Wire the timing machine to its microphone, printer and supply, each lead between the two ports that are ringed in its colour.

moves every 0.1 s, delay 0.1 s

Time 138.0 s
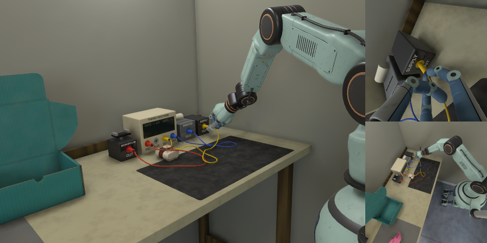C514 R519585564448564556544576453017t500529601i507507643m491507643e564488464

R487496513
R486496513t500500501
R485497514
R485498514
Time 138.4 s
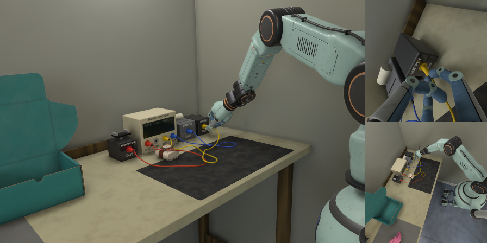C514 R518584566449565556544576452023t500529602i507513642m490513643e563489465

hold
hold
R486501512
hold
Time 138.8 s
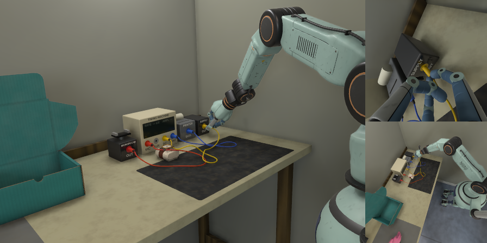C514 R518583566449566555545575452026t500529602i507515643m490515643e563489465

hold
R488502510
R491503507
R495505502
R499505499
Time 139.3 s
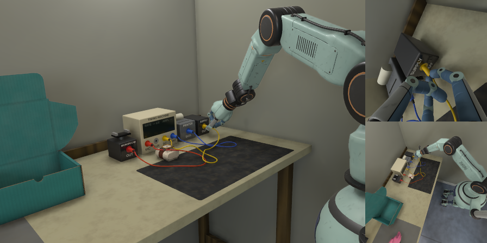C514 R518584566449565556544576452023t500529602i507512643m491513643e563489464

R501504498
R502503497
Rt500500499i483492489m517492489
Rt500499498
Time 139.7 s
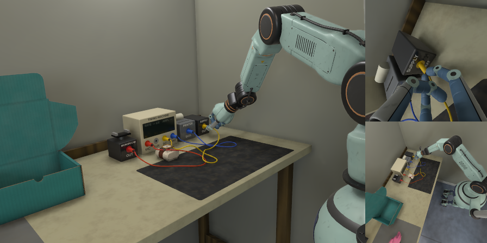C514 R519586564448564556544577453015t500528602i508503642m492503642e564488464

Ri483496490m517496490
hold
Ri500501498m500501498
Rt500501501i509505499m492505499
Rt500501502m491505499
Ri509504499m491504499
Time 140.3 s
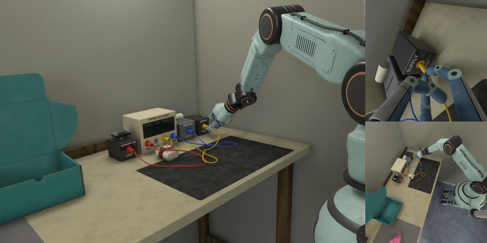C514 R519585564448564556544577453018t500528601i510505642m489505642e564488464

Ri509505503m491505503
Ri504503504m496503504
Rt500500499i500501504m500502504
Rt500499498i498500503m502500503
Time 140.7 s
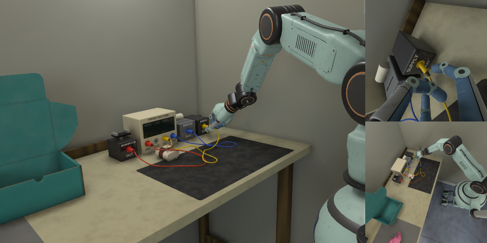C514 R519585564448564556544577453034t500528603i521510643m479510643e564488464

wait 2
Rm501500501
Rt500501501
hold
Rt500501502
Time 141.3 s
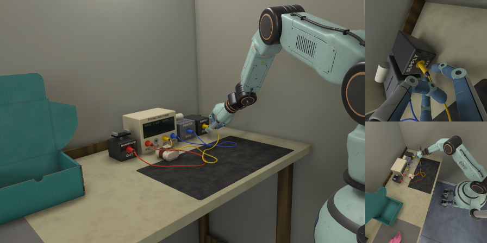C514 R519586564448564556544577453031t500528601i519510646m481511647e564488464

R501500499t500500501
R502500497
R502500497
R501500498
R501500499499500500500
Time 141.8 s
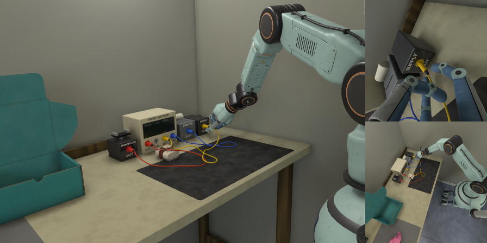C514 R520586563448564556544577453031t500528602i519510646m481510647e564487464

hold
hold
hold
Ri491496501m508495500
Ri482491491m518490490
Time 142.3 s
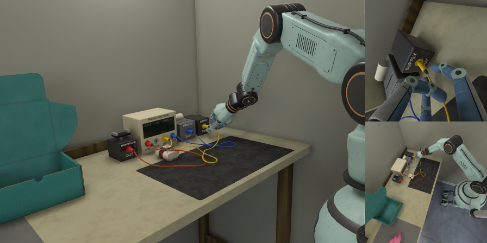C514 R520586563448564556544576453031t500528602i519510646m481510647e564487464

Ri482490490m518490490
Ri483490489m517490489
Ri483491488m517491488
Ri483492487m517492487
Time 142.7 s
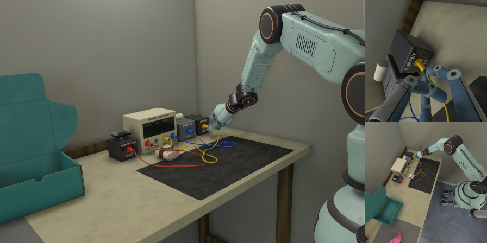C514 R520586563448565556544576452015t500528602i509504643m491504643e564487464

Rm517493488
Rt500500499i483494488
Rm517494488
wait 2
R500498499
R500500499
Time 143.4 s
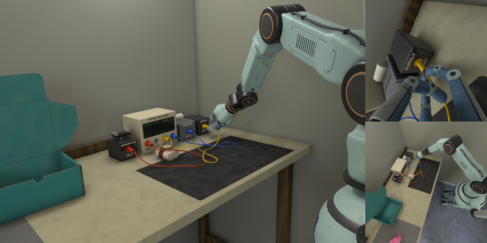C514 R520586563448565556544576452014t500528601i508503642m492503642e564487464

hold
hold
hold
hold
R499499501
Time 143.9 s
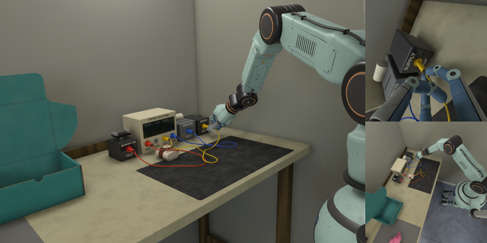C514 R520587563448564556544576452014t500528601i508502642m492502642e564487464

R497498502
R495497505
R492496507
R490495509
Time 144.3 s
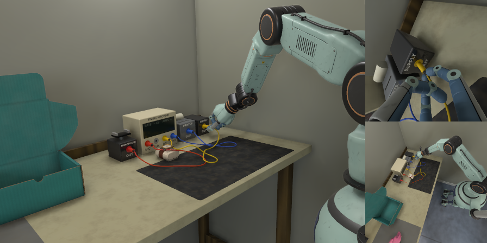C514 R519586564448565556544576452015t500528601i508504642m492504642e564488464

R488495511t500500501
R486495513
R485496514
R486496513t500500499
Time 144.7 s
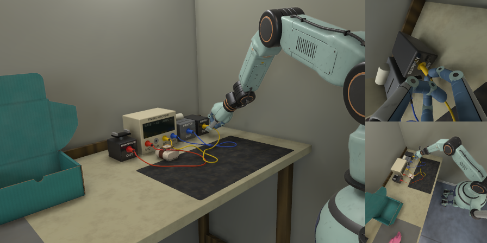C514 R518585565448565555544576452021t500528602i508511642m492511642e563490465

R486497513t500500498
R486498512
hold
hold
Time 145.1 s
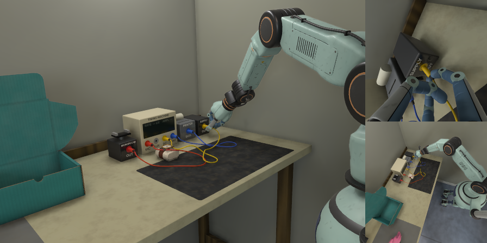C514 R517584566449566555544575451026t500528600i508515642m491515642e563490465

hold
R489500509
R492502506
R496503502
R500504498
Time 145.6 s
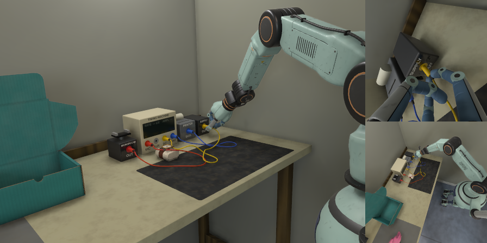C514 R518585566449566555544575452024t500528600i508514642m492513642e563489465

R501503497
R502502497
R501500498i482492489m516493490
Ri482494489m517495490
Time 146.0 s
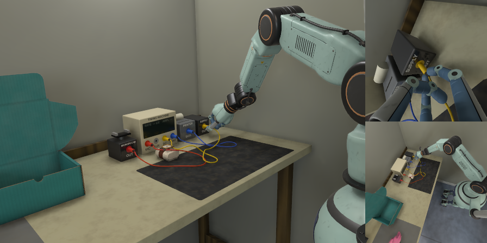C514 R519586564448565556544576452015t500528600i509504642m493503641e564488464

Rt500500501i482495489m517497490
hold
Rt500500502i498500497m499501499
Ri508505499m491504499
Ri508505499
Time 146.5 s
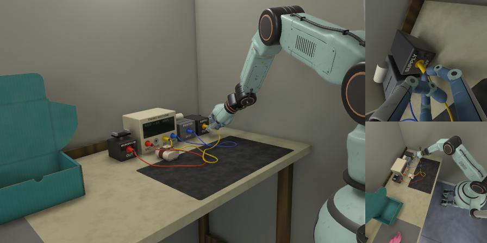C514 R519586564448564556544576453016t500528602i510504642m491504642e564488464

Ri509504498m491504498
Rt500500499i508505502m491506503
Rt500500498i504503504m496504505
Ri499501504m501502504
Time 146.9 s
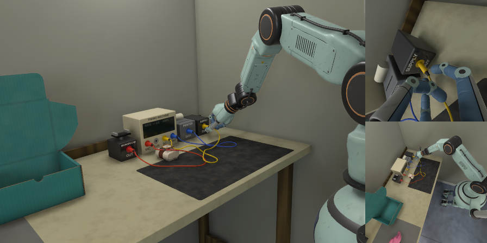C514 R519586564448564556544576453032t500528602i520510641m481509641e564488464

Ri497499503m502500503
Ri498499502m502500502
Rt500500501i499500502m500500502
Rt500500502
hold
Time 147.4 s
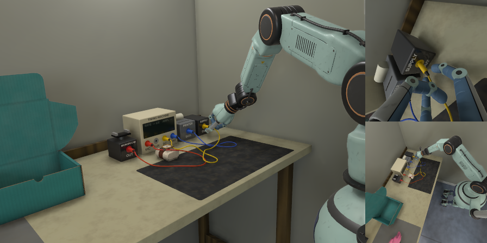C514 R519586564448564556544576453031t500528601i519510646m482511646e564488464

hold
R501497499
R502494498
R503488497
R504484495
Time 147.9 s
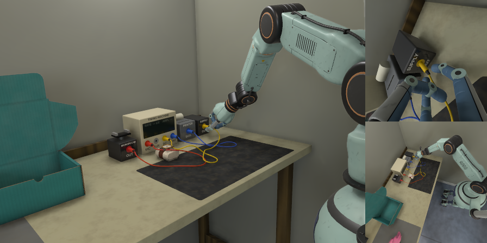C514 R519585563448564556544576453031t500528602i518511646m482511647e564487464

R508478492
R511475489
R515473485
R517472482
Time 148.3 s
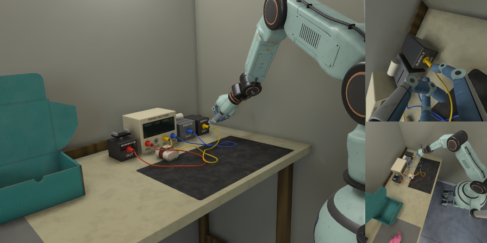C514 R523575559448564556544577453031t500528603i518511646m482511647e566478460

R517473482
R515477484
R511485488
R507491493
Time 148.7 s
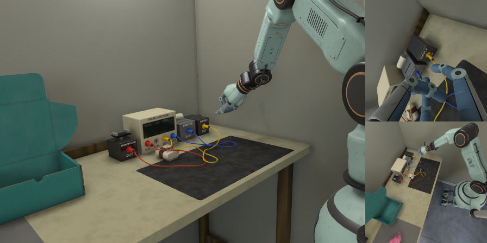C514 R530564552448564556543577453031t500528602i518511646m482511647e570466453

R503496497
hold
hold
Rt500488520
R500500500t500455540i510506500m490506500
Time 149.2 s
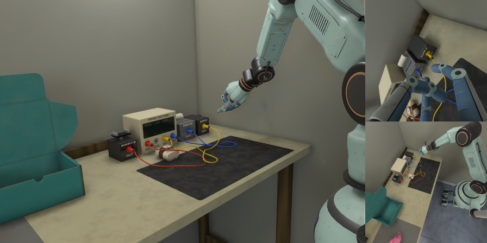C514 R531562550448564556544576453031t500528602i518511646m482511647e571463451

Rt500437540i515508500m485508500
Rm487508500
Rt500470508i508505500
Rm497502500
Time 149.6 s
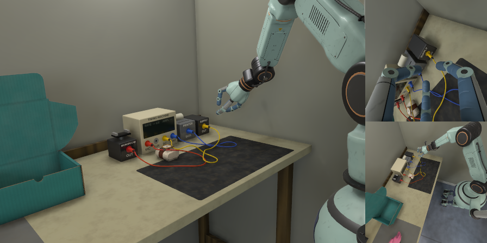C514 R531562550448564556544576453047t500473645i530517646m470517647e571463451

Rt500496501
hold
hold
hold
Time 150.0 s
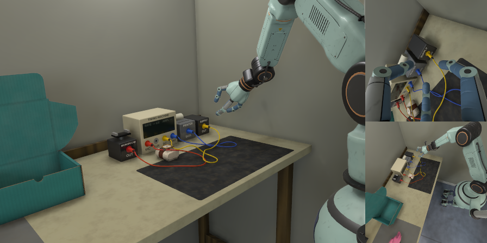C514 R531562550448564556544576453059t500462647i533519646m468519647e571463451

hold
hold
hold
hold
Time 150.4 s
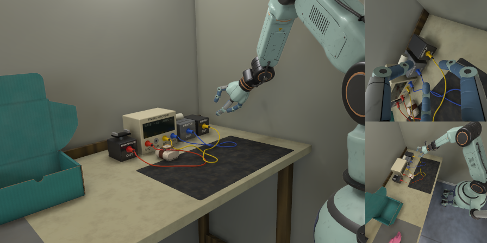C514 R531562550448564556544576453059t500462647i533519646m468519647e571463451

done
